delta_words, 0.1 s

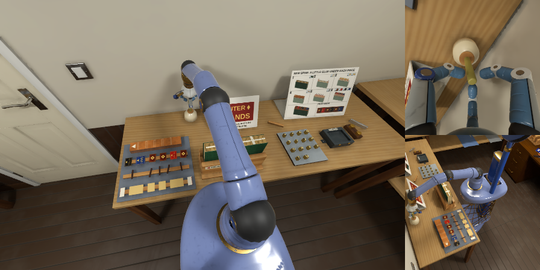R -78 661 727, -6 98 18, -17 -19 97, 30, tips 0 -23 132, 20 12 131, -20 12 131. Base. Head -10 54. Camera 1596, 0 81 59, 100 0 0

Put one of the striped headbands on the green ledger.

R left 11 up 44 near 18 tipnear 1 close 4t500502499i497498499m503498499 B500500500
